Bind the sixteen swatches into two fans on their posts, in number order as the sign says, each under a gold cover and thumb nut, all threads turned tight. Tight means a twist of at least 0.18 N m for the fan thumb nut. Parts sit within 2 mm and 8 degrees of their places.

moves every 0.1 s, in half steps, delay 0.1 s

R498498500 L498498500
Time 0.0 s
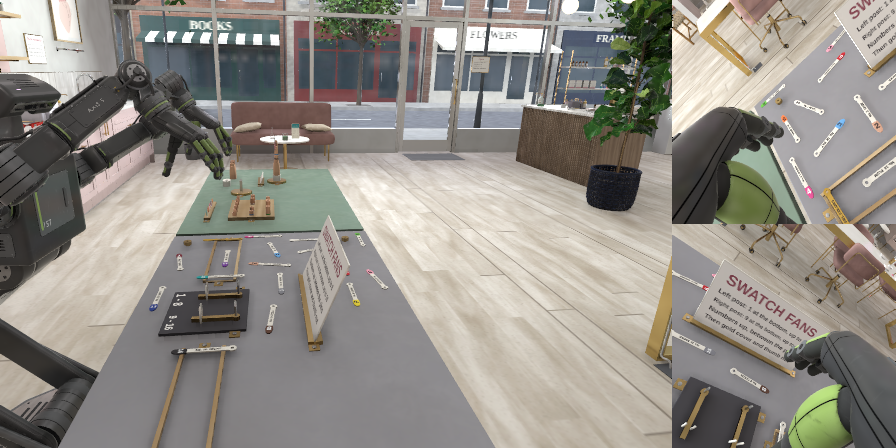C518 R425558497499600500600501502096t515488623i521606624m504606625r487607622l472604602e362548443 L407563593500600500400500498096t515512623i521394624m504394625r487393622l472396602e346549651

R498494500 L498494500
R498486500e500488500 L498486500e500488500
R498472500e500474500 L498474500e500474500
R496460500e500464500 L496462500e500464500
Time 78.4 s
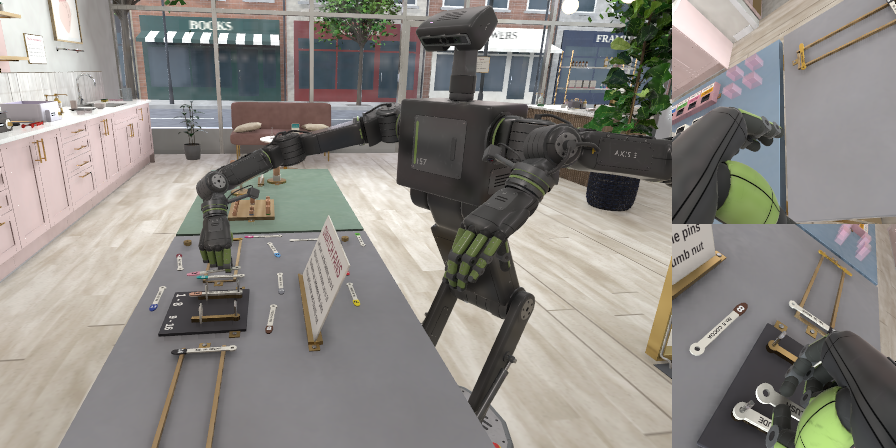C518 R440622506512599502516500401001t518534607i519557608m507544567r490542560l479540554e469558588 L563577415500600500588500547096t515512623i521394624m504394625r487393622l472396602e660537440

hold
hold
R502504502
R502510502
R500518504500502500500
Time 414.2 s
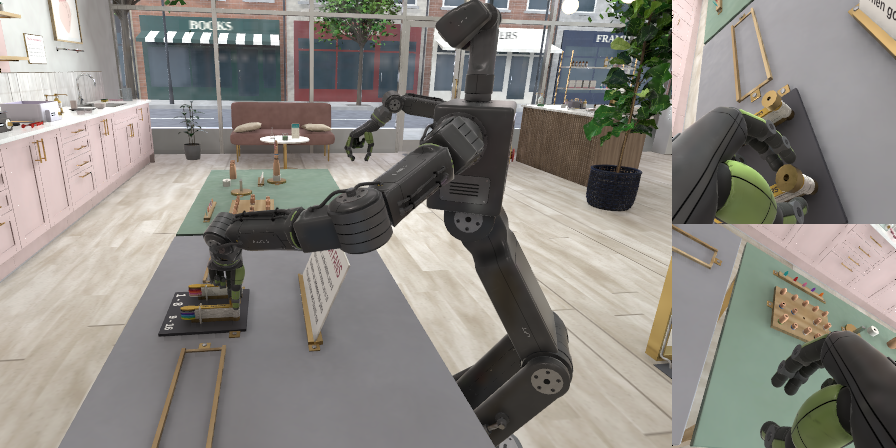C518 R525576653500600500401500517033t515523624i524570626m506571625r490540566l478539560e624538659 L449627480500600499540499408032t515477624i523430625m506429625r490460566l478461560e518556418

L502496500502434502500
L504496500502438502500
L504498502500438500500
L502498500500434500500e508526502
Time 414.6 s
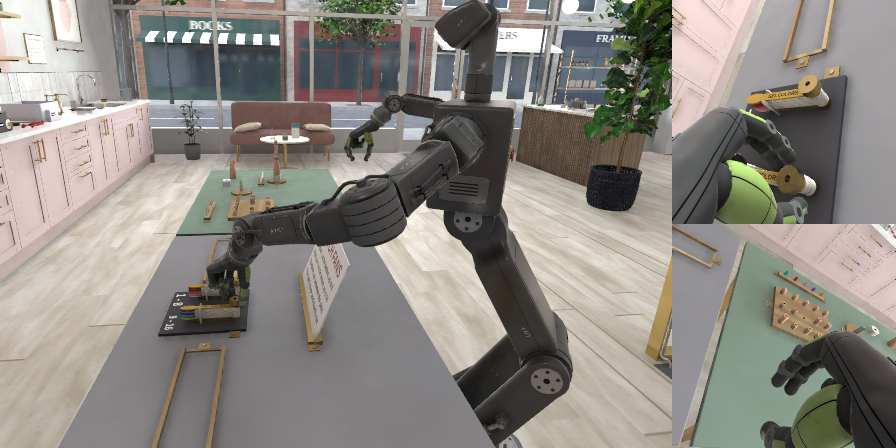C518 R525576654500600500401500517033t515523624i524570626m506571625r490540566l478539560e624538659 L450627480500600500578500437032t515477624i523430625m506429625r490460566l478461560e521554416

L500498500500430500500e510548508
L500498498500424502500
L498498498500410502500
L498496500500394502500
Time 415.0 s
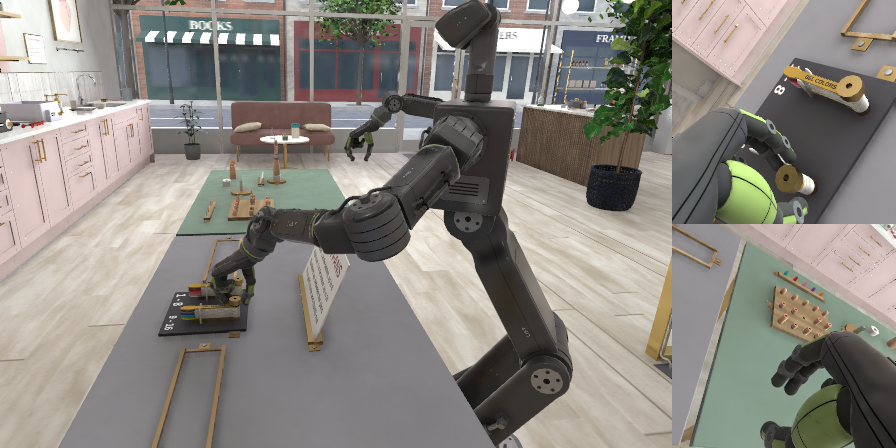C518 R525576654500600500401500517033t515523624i524570626m506571625r490540566l478539560e624538659 L450627480500600500599500485032t515477624i523430625m506429625r490460566l478461560e521564419

L500498500500388502500
L500498500500390502500t500495500i500507500m500505500
L502502500500390500500i500509500
L502502500500402498500t500496500i500504500m500505500
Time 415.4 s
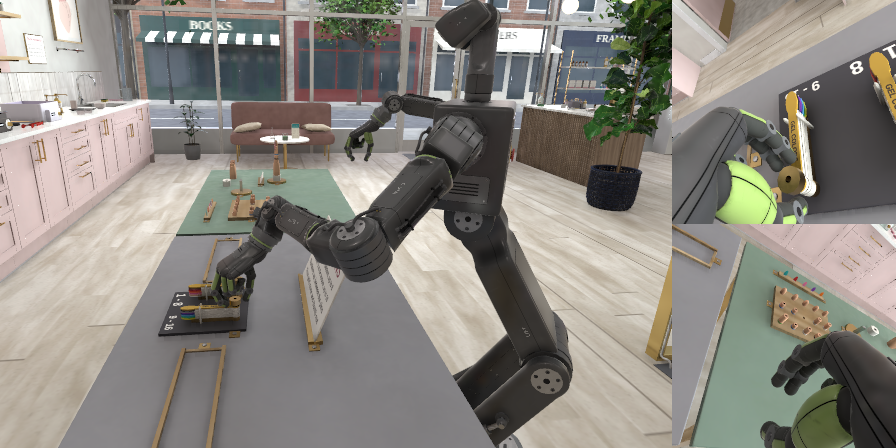C518 R525576654500600500401500517033t515523624i524570626m506571625r490540566l478539560e624538659 L449627480499600501579500562026t515474624i523434625m506432625r490460566l478461560e514579435

L504500500498444498500t500496500i500501500m500505500
L504500500t500496500i500499500
Li500501500m500501500
Lt501483494i499509497m500508496r500500499l501499498
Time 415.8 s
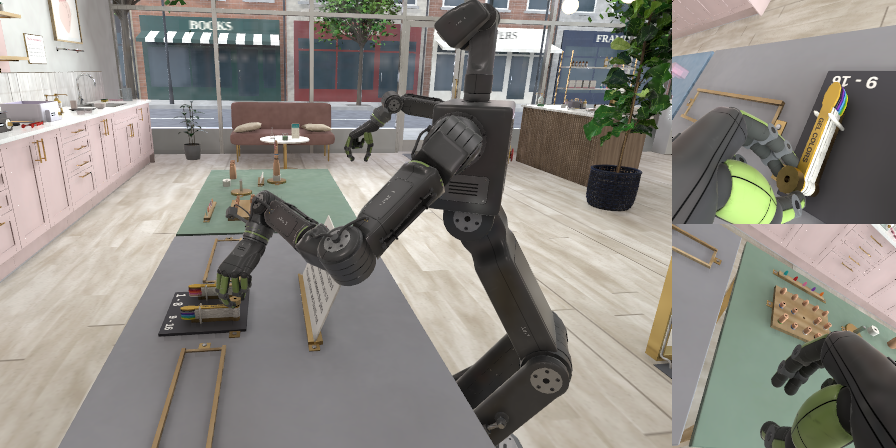C518 R525576654500600500401500517033t515523624i524570626m506571625r490540566l478539560e624538659 L449627481500600500553500585020t515471625i524435625m506436626r490460566l478461560e512583442

Lt503469487i497517494m499515493r500500497
Lt504468485i497519493m499516492l501500497
Lt503470487m500514494r500500497l500500497e494492498
Li498518494r500500497e486474489
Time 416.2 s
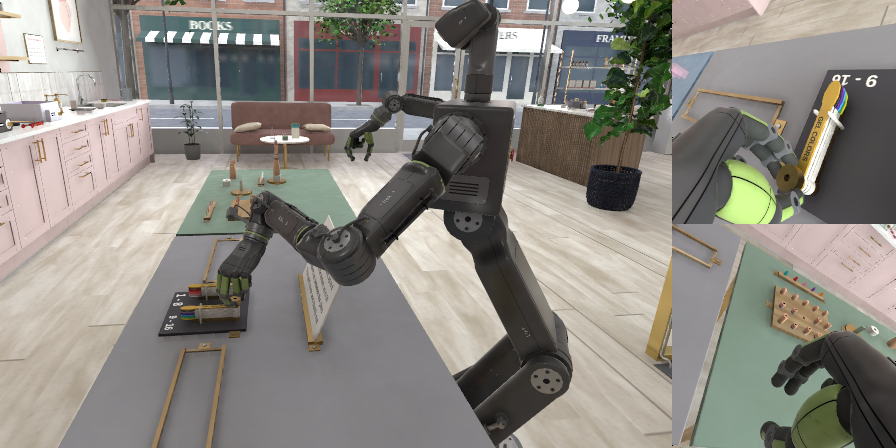C518 R525576654500600500401500517033t515523624i524570626m506571625r490540566l478539560e624538659 L450627481500600500553500585015t515468624i524436625m505439624r490460563l479461557e511582442

Lt503473488i497517494m500513494r500500497l501499498e481460485
Lt503475490i497514495m499511495r500500497l501499498e478456487
Lt502479492i497512496m499510496l500499498e478456489
Lt502481493m500508496r500499497l500500498e478456491
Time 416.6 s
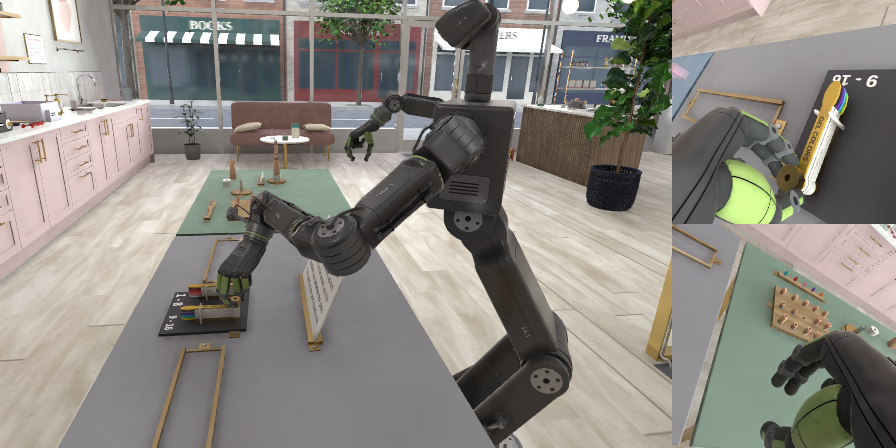C518 R525576654500600500401500517033t515523624i524570626m506571625r490540566l478539560e624538659 L450627481500600499553501585016t515468624i524436625m506438625r490460559l479460554e507573439

Lt502486495i498510497m500506497l500500498e478456493
L500498500t502488497i499509498m500505499l500499498e480456495
Lt502487496m500505498r500499499e480458499
Lt502484495i499510497m500506497e482458499
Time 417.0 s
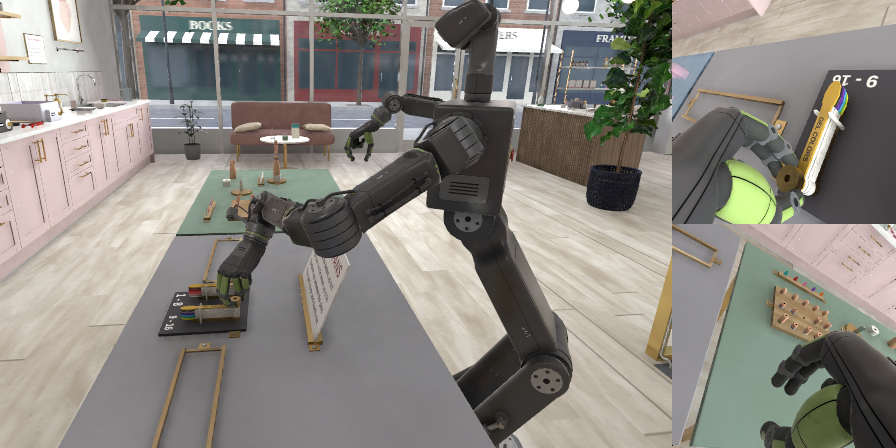C518 R525576654500600500401500517033t515523624i524570626m506571625r490540566l478539560e624538659 L450627481500600499553501585017t515469624i524436625m506438625r490459557l478459551e503564438

Lt502485495m500506497r499499499e482460503
Lt502483495i498510497m500507498r499499499e484458503
L502498500t502482494e484460505
Lt503478493i498513496m500509497r500499500e486466507
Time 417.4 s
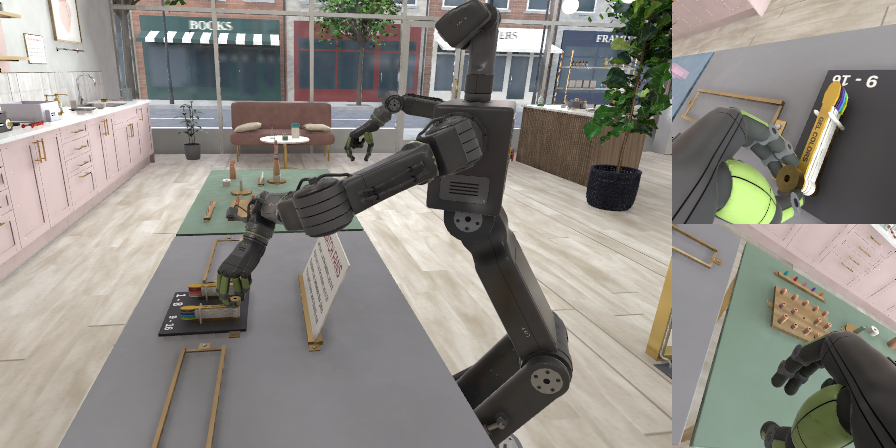C518 R525576654500600500401500517033t515523624i524570626m506571625r490540566l478539560e624538659 L450627480500600499553501585017t515469624i524436625m506438625r490458556l478458551e499555439

Lt503476491i498514495m499510495
hold
Lt503479492m500509496
Lt503480493i497513496
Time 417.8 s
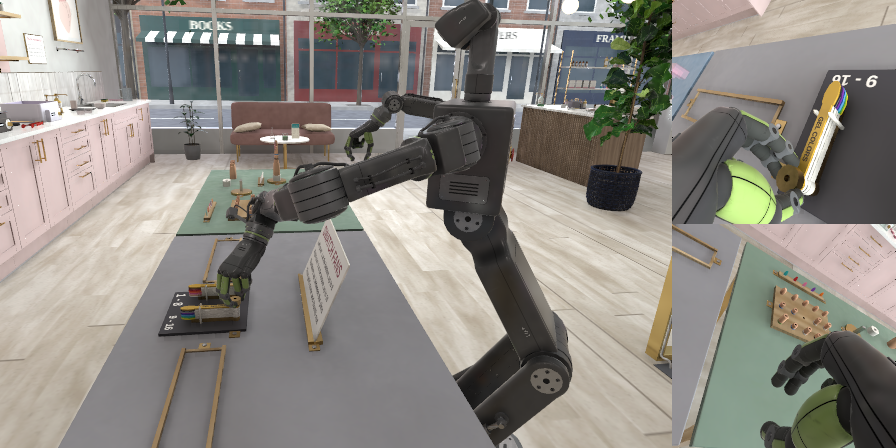C518 R525576654500600500401500517033t515523624i524570626m506571625r490540566l478539560e624538659 L450627480500600499553501585016t515468624i525436625m506438625r490457556l478458551e498553439

Li497512496m500508497
L500498500502524500500t503481493
L500500500502566500500t503481494
L502498498500598500500t503482494i498512496m500507497
L502498498500608500500e551472432
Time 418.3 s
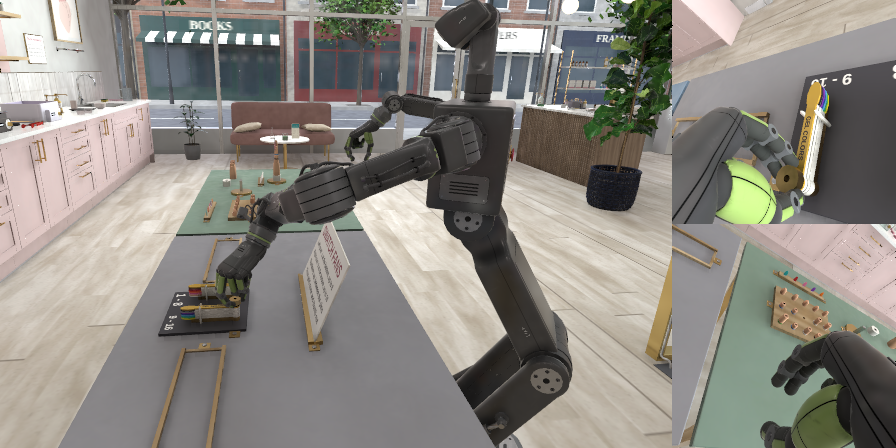C518 R525576654500600500401500517033t515523624i524570626m506571625r490540566l478539560e624538659 L450627480500600500583500556016t515469624i524436625m506438625r490457556l478458551e504551430

L502500500500608500500t502482494
L502500500500610500500
L502498500500598500500t502481493m500507497
L502500500502578500500e521476479
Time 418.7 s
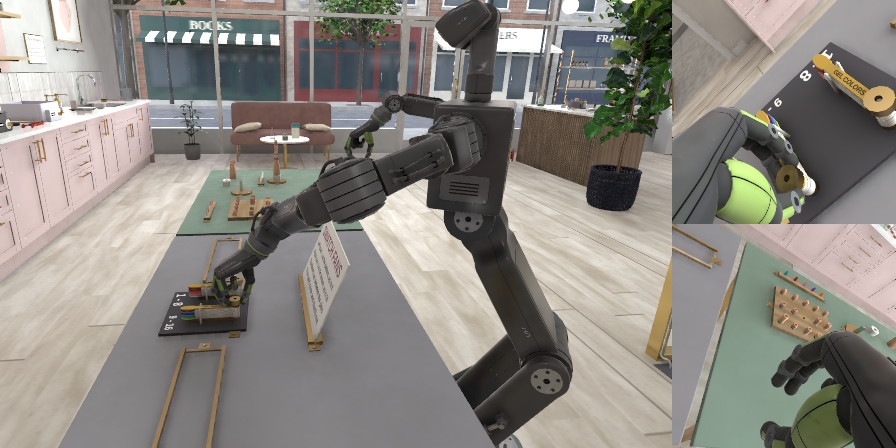C518 R525576654500600500401500517033t515523624i524570626m506571625r490540566l478539560e624538659 L449627480500600499598499482016t516469624i524436625m506439625r490457556l478458551e514545419

L504500500502562500500t502480493i498514496m500508497
L504500500500556500500t502478492i498514495m500509497
L504500502500552498500
L504500500500548498500
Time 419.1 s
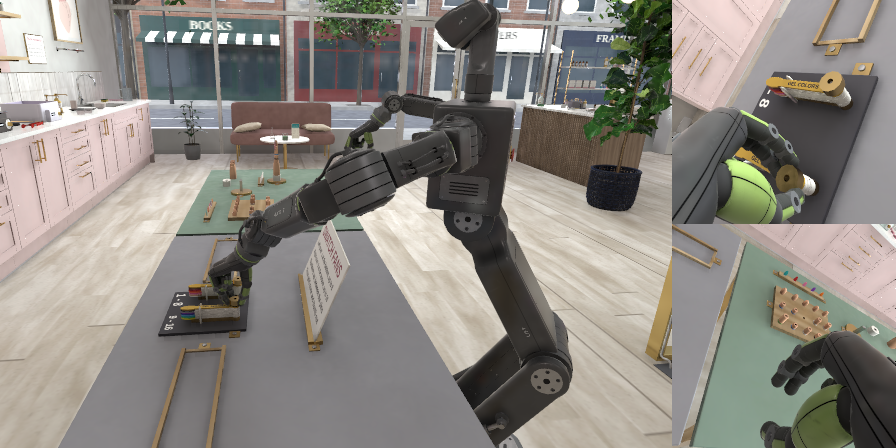C518 R525576654500600500401500517033t515523624i524570626m506571625r490540566l478539560e624538659 L449627480500600500582499442016t516468624i524437625m505439625r490457556l478458551e515542418

L504500500500546500500t502479493
L504500500500546500500t502480493i497513496m501508497
L504500500500546500500
L504500500500552500500t501481493i498512496m500507497e492526510
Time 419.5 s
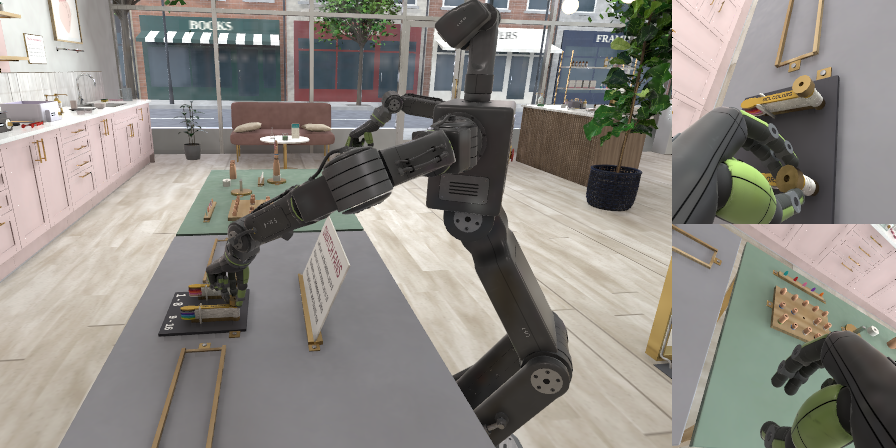C518 R525576654500600500401500517033t515523624i524570626m506571625r490540566l478539560e624538659 L449627480500600500558500419016t515469624i524436625m506439625r490457556l478458551e514542419

L504500500500562500500t501482494m500507497e489536514
L504500500500570500500
L504500500500580498500
L504500500498596498500
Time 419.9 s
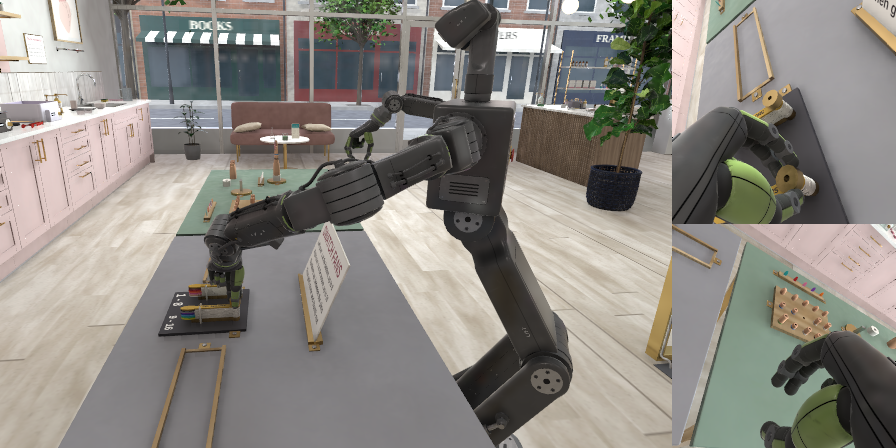C518 R525576654500600500401500517033t515523624i524570626m506571625r490540566l478539560e624538659 L449627480500600500511500401016t515469624i524437625m506438625r490457556l478458551e509549424

L504500500500606500500
L504500500500608500500t502483494i498511496
L504500500498582500500t501491498i499505499m500503499
L504498498498540500500t500499500i500499500m500499500
